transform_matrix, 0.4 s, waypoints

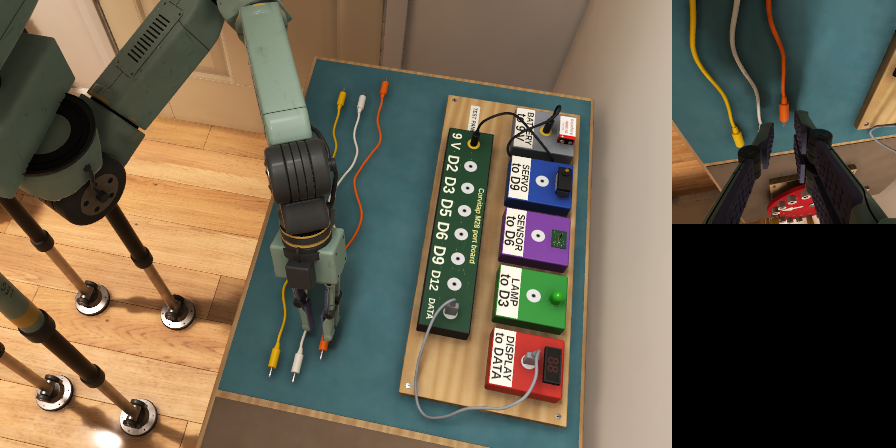R 611 -112 912, 16 -37 -91, 98 -1 17, 21. Base. Camera 712 -429 1786, -11 47 -88, 98 21 -1
matrix: 0.071 0.985 0.159 0.611 0.928 -0.007 -0.373 -0.112 -0.366 0.175 -0.914 0.912; gripper: 0.021
base: 0.000 0.000 0.000

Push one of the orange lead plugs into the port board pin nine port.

matrix: 0.072 0.984 0.160 0.618 0.927 -0.007 -0.374 -0.110 -0.367 0.176 -0.913 0.879
